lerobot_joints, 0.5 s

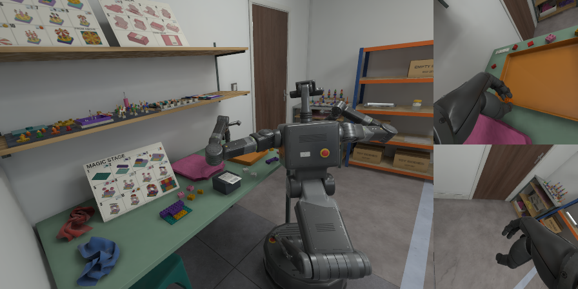R joints 66 69 -28 130 68 -96 47, 450 -301 133, 0 0 -100, 100 0 0, 44, tips 15 17 125, 24 76 125, 6 76 125, -10 40 66, -21 39 60. L joints 113 117 -76 131 93 -75 15, 321 451 137, 0 -1 -100, -100 0 0, 8, tips 15 -33 124, 24 -54 125, 6 -57 126, -10 -43 56, -22 -42 51. Torso joints 153. Base. Camera -1087 431 648, 94 7 -34, 4 -99 -9
{"right_j1.pos": 65.7, "right_j2.pos": 68.6, "right_j3.pos": -27.8, "right_j4.pos": 130.2, "right_j5.pos": 67.8, "right_j6.pos": -95.8, "right_j7.pos": 47.4, "right_grip.pos": 46, "right_thumb_x.pos": 15.1, "right_thumb_y.pos": 17.1, "right_thumb_z.pos": 124.5, "right_index_x.pos": 23.7, "right_index_y.pos": 76.2, "right_index_z.pos": 125.3, "right_middle_x.pos": 5.8, "right_middle_y.pos": 76.1, "right_middle_z.pos": 125.1, "right_ring_x.pos": -9.9, "right_ring_y.pos": 40.0, "right_ring_z.pos": 66.0, "right_little_x.pos": -21.5, "right_little_y.pos": 38.6, "right_little_z.pos": 59.6, "left_j1.pos": 112.7, "left_j2.pos": 117.0, "left_j3.pos": -75.8, "left_j4.pos": 130.9, "left_j5.pos": 93.1, "left_j6.pos": -75.3, "left_j7.pos": 14.9, "left_grip.pos": 8, "left_thumb_x.pos": 15.0, "left_thumb_y.pos": -33.0, "left_thumb_z.pos": 123.8, "left_index_x.pos": 23.9, "left_index_y.pos": -54.3, "left_index_z.pos": 124.9, "left_middle_x.pos": 6.5, "left_middle_y.pos": -56.8, "left_middle_z.pos": 125.5, "left_ring_x.pos": -10.1, "left_ring_y.pos": -42.8, "left_ring_z.pos": 55.7, "left_little_x.pos": -21.9, "left_little_y.pos": -41.5, "left_little_z.pos": 50.8, "t1.pos": 153.1, "forward.pos": 0.0, "left.pos": 0.0, "turn_left.pos": 0.0}

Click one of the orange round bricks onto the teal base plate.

{"right_j1.pos": 65.7, "right_j2.pos": 68.6, "right_j3.pos": -27.8, "right_j4.pos": 130.2, "right_j5.pos": 67.9, "right_j6.pos": -95.8, "right_j7.pos": 47.3, "right_grip.pos": 46, "right_thumb_x.pos": 15.0, "right_thumb_y.pos": 17.3, "right_thumb_z.pos": 124.5, "right_index_x.pos": 23.2, "right_index_y.pos": 75.9, "right_index_z.pos": 125.3, "right_middle_x.pos": 5.8, "right_middle_y.pos": 75.8, "right_middle_z.pos": 125.1, "right_ring_x.pos": -10.0, "right_ring_y.pos": 40.0, "right_ring_z.pos": 66.0, "right_little_x.pos": -21.0, "right_little_y.pos": 39.1, "right_little_z.pos": 59.3, "left_j1.pos": 112.7, "left_j2.pos": 117.0, "left_j3.pos": -75.7, "left_j4.pos": 130.9, "left_j5.pos": 93.2, "left_j6.pos": -75.2, "left_j7.pos": 14.9, "left_grip.pos": 0, "left_thumb_x.pos": 15.1, "left_thumb_y.pos": -42.1, "left_thumb_z.pos": 121.0, "left_index_x.pos": 22.9, "left_index_y.pos": -50.5, "left_index_z.pos": 123.4, "left_middle_x.pos": 6.2, "left_middle_y.pos": -50.9, "left_middle_z.pos": 122.8, "left_ring_x.pos": -10.6, "left_ring_y.pos": -42.4, "left_ring_z.pos": 55.9, "left_little_x.pos": -21.2, "left_little_y.pos": -40.8, "left_little_z.pos": 51.7, "t1.pos": 153.2, "forward.pos": -16.5, "left.pos": -12.5, "turn_left.pos": 12.8}
